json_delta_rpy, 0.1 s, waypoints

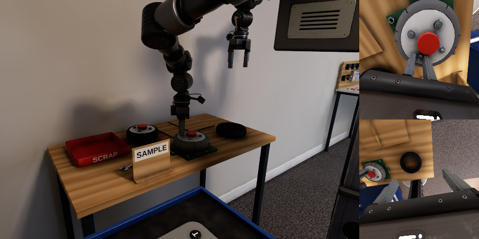R 440 -300 1170, 0 0 -100, -19 -98 0, 110. L 497 64 914, 0 0 -100, -70 71 0, 19. Base. Camera -58 769 1255, 60 -74 -30, -78 -63 1

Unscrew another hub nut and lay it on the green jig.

{"right": {"position": {"x": 0.1, "y": -0.3, "z": -0.1}, "rotation": {"roll": 0.5, "pitch": -0.4, "yaw": -0.4}}, "left": {"position": {"x": 1.0, "y": -0.8, "z": 0.4}, "rotation": {"roll": 0.0, "pitch": 0.1, "yaw": -42.5}}, "base": {"forward": 0.1, "left": 0.0, "turn_left": 0.0}}
